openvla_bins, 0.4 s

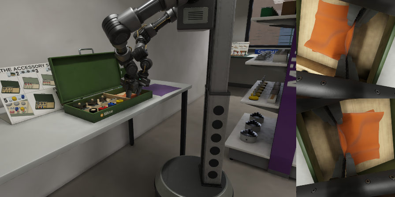R -73 -34 1290, -30 90 33, -78 -43 46, 5. L -126 -11 1220, -12 81 57, 78 43 -46, 4. Base. Camera 391, -2 -95 -30

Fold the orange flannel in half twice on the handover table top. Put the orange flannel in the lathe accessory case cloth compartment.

133 130 125 122 130 121 47 133 129 124 122 130 120 46 128 128 128
